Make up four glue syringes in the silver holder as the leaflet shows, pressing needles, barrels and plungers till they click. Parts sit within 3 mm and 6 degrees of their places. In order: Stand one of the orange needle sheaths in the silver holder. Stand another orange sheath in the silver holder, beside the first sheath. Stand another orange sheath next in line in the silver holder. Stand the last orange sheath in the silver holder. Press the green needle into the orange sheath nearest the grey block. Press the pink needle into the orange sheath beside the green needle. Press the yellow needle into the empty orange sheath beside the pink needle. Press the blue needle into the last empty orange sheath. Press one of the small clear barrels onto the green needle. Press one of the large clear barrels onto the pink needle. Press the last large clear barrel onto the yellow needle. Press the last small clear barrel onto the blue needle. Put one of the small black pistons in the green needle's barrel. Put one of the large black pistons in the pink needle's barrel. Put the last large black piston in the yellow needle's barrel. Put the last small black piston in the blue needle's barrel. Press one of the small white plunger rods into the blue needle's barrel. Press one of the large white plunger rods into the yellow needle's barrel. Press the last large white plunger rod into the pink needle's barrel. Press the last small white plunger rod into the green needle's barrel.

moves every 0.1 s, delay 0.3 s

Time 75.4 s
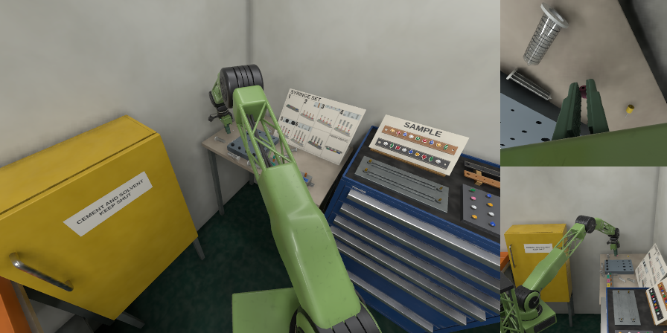C544 R470681509521598503446509584010e491566412 E495544

R529486474490475480500
R528487474489476480500
R529488473488477480500
R529488474487478479500
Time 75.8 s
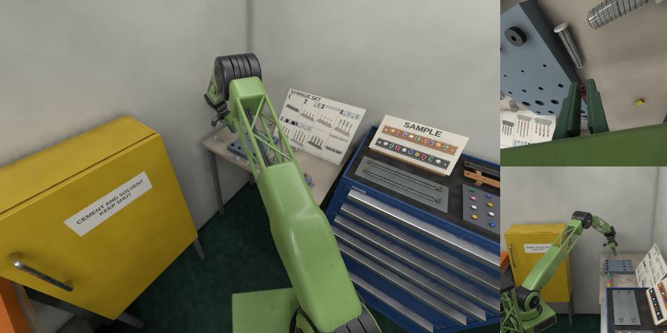C544 R482675498546589504426536556010e489557406 E495544

R528489474486478479500
R527490475485478480500
R527489475484479480500
R527490475483480479500
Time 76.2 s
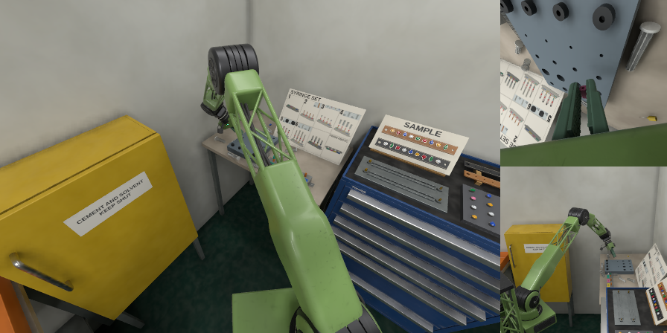C544 R494670487568573507427565521010e486550401 E495544

R527492475483481479500
R527491476483481480500
R526490476482481480500
R525490476481482480500
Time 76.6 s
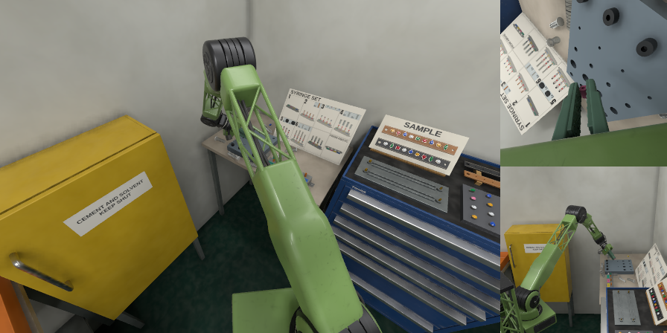C544 R505666476583554514448584484010e484546397 E495544

R525491476481483480500
R525492476481483480500
R525492476480483480500
R525492477480484480500
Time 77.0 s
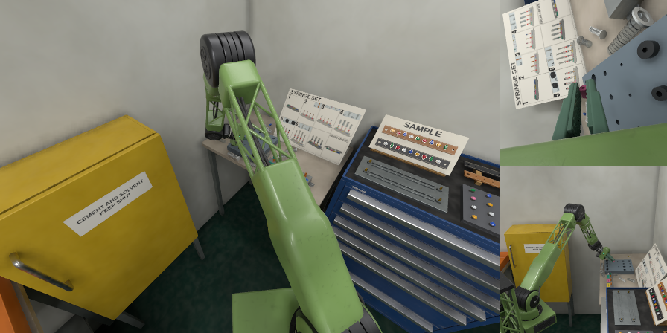C544 R516662466590534526482585450010e484542395 E495544

R525493477480484480500
R524494476480484480500
R525494475479485481500
R526496475479485481500
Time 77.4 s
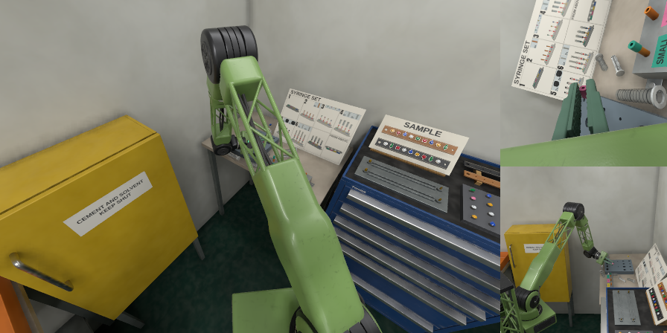C544 R527659456589518541521565427010e486539393 E495544

R526498475479485481500
R525499475479486481500
R524501476480487483500
R522504479482488486500
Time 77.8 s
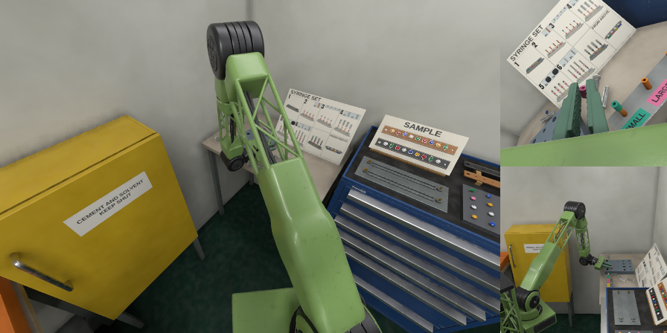C544 R536657447583510555549535420010e491537394 E495544

R515507485488492490500
R509509492493496494500
R504508497
R502505499
